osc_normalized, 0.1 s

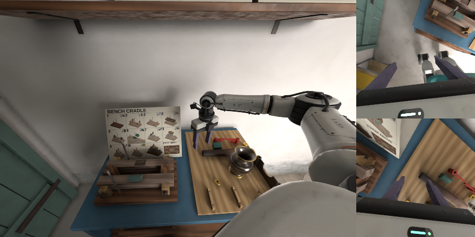R 448 -395 122, 0 1 -100, -6 -100 -1, 72. L 300 230 347, 0 0 -100, 0 -100 0, 128. Base. Head -33 35. Camera 144 -48 602, 69 -45 -58, -54 -84 0

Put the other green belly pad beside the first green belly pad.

[-0.002, -0.148, -0.025, 0.009, -0.004, -0.114, -0.13, 0.000, 0.000, 0.000, 0.000, 0.000, 0.000, -1.00, 0.000, 0.000, 0.000, 0.000, 0.000]
